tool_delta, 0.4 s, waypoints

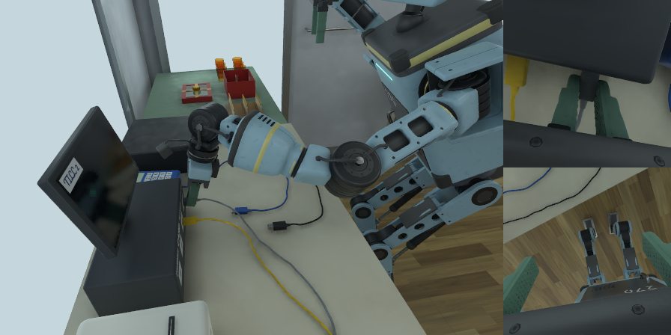R 175 158 882, 0 100 0, 7 0 100, 110. L -162 469 571, -30 95 -6, -17 1 99, 17. Camera 528, -2 56 83, 100 3 0

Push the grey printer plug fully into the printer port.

R503500501500500500500 L498501501500502500483
